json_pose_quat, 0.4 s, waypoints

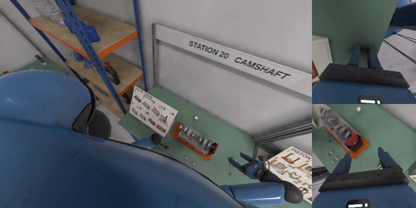R 368 -392 206, 45 45 -77, 71 -70 0, 80. L 231 105 16, 0 0 -100, -99 15 0, 26. Base. Camera 91 31 936, 46 24 -85, 46 -89 0
{"right": {"position": [0.368, -0.392, 0.206], "rotation": [0.130, -0.868, -0.362, -0.315], "gripper": 0.080}, "left": {"position": [0.231, 0.105, 0.016], "rotation": [0.000, 0.652, -0.759, 0.002], "gripper": 0.026}, "base": [0.000, 0.000, 0.000]}

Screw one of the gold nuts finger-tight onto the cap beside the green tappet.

{"right": {"rotation": [0.135, -0.865, -0.366, -0.314]}, "left": {"rotation": [0.000, 0.652, -0.758, 0.002], "gripper": 0.000}, "base": [0.000, 0.000, 0.001]}
